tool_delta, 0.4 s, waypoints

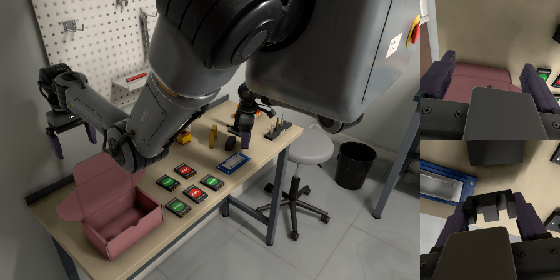R 140 674 1027, 0 100 1, 21 -1 98, 64. L -388 523 759, 0 100 0, 66 0 75, 94. Base. Camera 732, 0 55 83, 100 0 0

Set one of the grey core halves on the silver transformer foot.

R522440498501500535490 L500500500
